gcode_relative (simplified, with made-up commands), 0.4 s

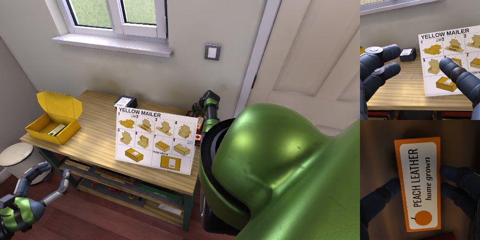R 483 -787 34, 0 -18 -98, -96 -29 5, 41, tips 0 -29 145, 12 30 146, -12 29 146. L 542 -47 336, 47 -88 2, -85 -46 -26, 45, tips 0 32 146, 12 -30 147, -12 -30 147. Base. Head -52 42. Camera 85 -69 782, 46 -58 -67, -79 -62 0

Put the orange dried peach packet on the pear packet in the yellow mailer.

T1 G91 G1 X-5.3 Y5.4 Z77.1 A4.7 B-3.7 C-2.5 S26.6
T2 G91 G1 X0.0 Y0.0 Z0.0 A0.0 B0.0 C0.0 S45.3
